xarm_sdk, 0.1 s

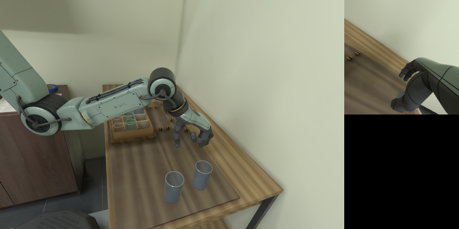R 323 -574 945, 0 1 -100, 53 -84 -1, 68, tips 20 13 149, 31 100 150, 8 100 150, -13 48 80. Base. Camera -159 -619 1331, 84 21 -50, 30 -95 10
arm.set_servo_cartesian([323.5, -573.8, 945.5, -179.7, -0.2, 32.3])
arm.set_gripper_position(503)
arm.move_thumb(19.6, 12.6, 148.9)
arm.move_index(31.0, 99.9, 150.1)
arm.move_middle(8.2, 99.7, 149.9)
arm.move_ring(-13.3, 48.3, 79.6)
base.move(0.0, 0.0, 0.0)

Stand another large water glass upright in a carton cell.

arm.set_servo_cartesian([295.4, -612.5, 941.3, -180.2, -0.1, 26.8])
arm.set_gripper_position(506)
arm.move_thumb(19.6, 12.7, 149.0)
arm.move_index(31.0, 100.1, 150.1)
arm.move_middle(8.1, 99.0, 149.9)
arm.move_ring(-13.3, 48.3, 79.7)
base.move(0.1, 0.0, 0.0)
